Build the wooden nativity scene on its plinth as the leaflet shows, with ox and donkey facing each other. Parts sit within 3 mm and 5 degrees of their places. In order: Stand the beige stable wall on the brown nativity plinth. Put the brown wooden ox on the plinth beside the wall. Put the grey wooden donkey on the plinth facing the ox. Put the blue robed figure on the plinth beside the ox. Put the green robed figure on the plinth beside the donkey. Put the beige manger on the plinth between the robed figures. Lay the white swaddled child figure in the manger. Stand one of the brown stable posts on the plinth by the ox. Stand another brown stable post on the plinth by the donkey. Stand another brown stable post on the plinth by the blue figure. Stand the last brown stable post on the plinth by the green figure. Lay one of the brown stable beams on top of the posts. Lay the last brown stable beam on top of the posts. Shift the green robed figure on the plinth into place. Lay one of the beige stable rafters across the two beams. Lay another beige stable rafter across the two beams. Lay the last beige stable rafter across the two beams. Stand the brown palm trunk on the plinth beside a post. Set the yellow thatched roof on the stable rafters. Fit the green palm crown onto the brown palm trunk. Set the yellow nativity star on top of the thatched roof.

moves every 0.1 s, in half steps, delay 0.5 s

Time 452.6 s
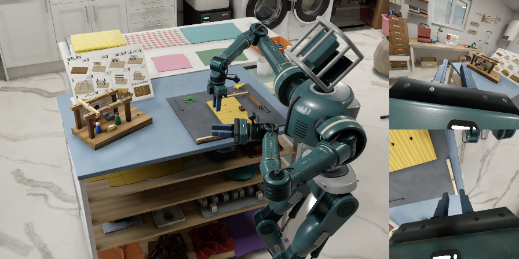C534 R525765685499600499534499406026e573700743 L516738602400499508508500600031e565741524

R500540500e500540500 L500540500e500540500
R500540500e500538500 L500538500e500540500
R500536500e500538500 L500536500e500538500
R500532500e502536500 L500532500e500534500
R500524500e502534500 L500524500e498528500
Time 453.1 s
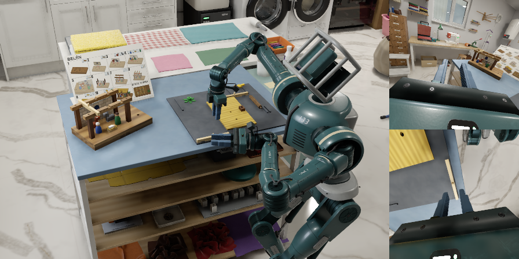C534 R525775685499600499534499406026e573709743 L516748602400499508508500600031e565749524

Re502520500 L500512500
R500502500
hold
hold
hold
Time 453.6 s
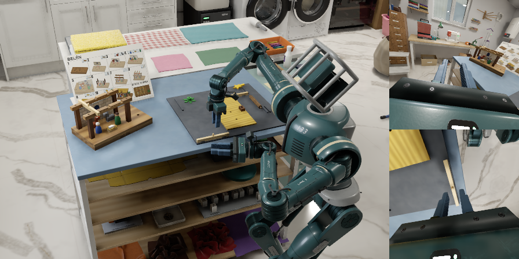C534 R525785685499600499534499406026e573719743 L516758602400499508508500600031e565760524

R498506500
R494512501
R491520504
R489526505502500500500
R491522504
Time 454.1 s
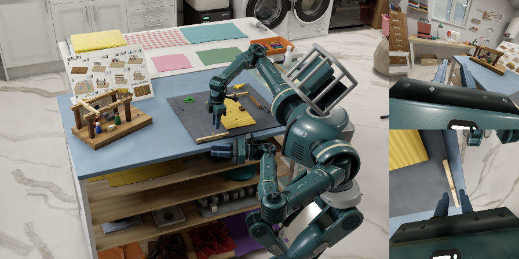C534 R525787685499600499534499406026e573722743 L516759602400499508508500600031e565762524

R492514502
R496508501
hold
hold
hold
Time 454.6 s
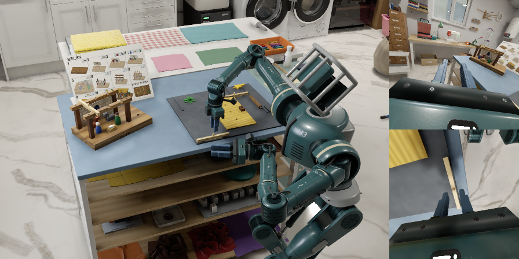C534 R523792686500600500534500406026e571722742 L516760602400499508508500600031e565762524

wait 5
R500508500
R500520500500498498500
R500532500498498499500
R498538500
R500536500
R500528500
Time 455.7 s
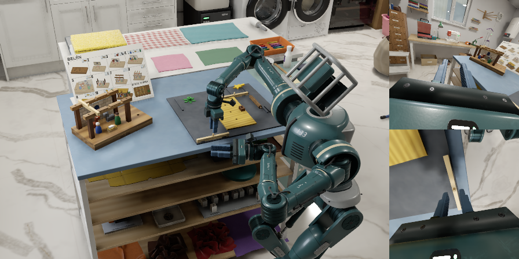C534 R522793686500600500534500406026e571723742 L516760602400499508508500600031e565762524

R500518500
R500512500
hold
hold
hold
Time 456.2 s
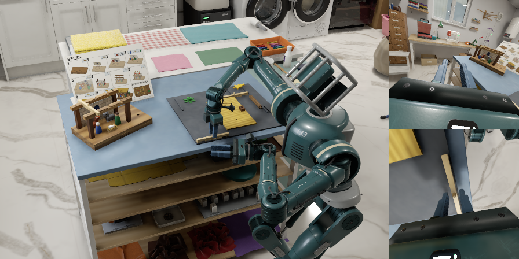C534 R522801686501600499535499406026e569725742 L516760602400499508508500600031e565762524

R500500500500500500474
hold
hold
hold
hold
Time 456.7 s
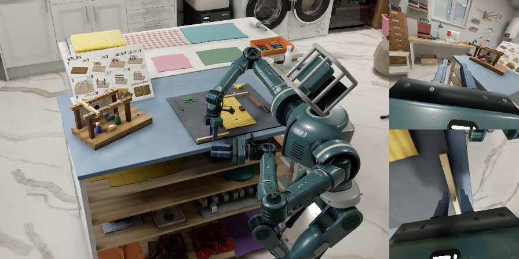C534 R522804686500600499535499406026e568725742 L516760602400499508508500600031e565762524

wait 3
R500490500
R499480502
R496464509500506500500
R493454522500514500500
R485448542500524500500
